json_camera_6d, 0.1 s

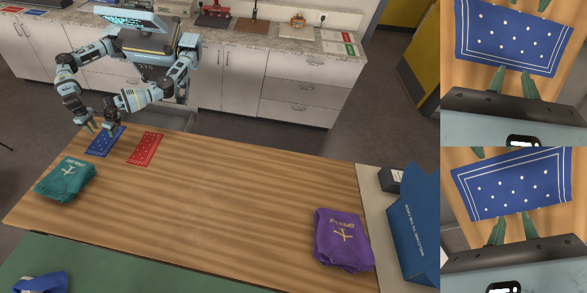R -731 -98 1409, 16 69 71, -21 72 -66, 34. L -611 -79 1395, -23 62 75, 21 -72 66, 34. Base. Camera 1865, 4 -67 -74
{"right": {"position": [-0.731, -0.098, 1.409], "rotation": [0.966, 0.041, -0.257, -0.207, 0.723, -0.660], "gripper": 0.034}, "left": {"position": [-0.611, -0.079, 1.395], "rotation": [-0.950, -0.312, -0.033, 0.214, -0.721, 0.660], "gripper": 0.034}, "base": [0.000, 0.000, 0.000]}

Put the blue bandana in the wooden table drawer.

{"right": {"position": [-0.725, -0.090, 1.412], "rotation": [0.968, 0.052, -0.247, -0.207, 0.722, -0.660], "gripper": 0.034}, "left": {"position": [-0.613, -0.071, 1.400], "rotation": [-0.953, -0.301, -0.020, 0.214, -0.721, 0.659], "gripper": 0.034}, "base": [0.000, 0.000, 0.000]}
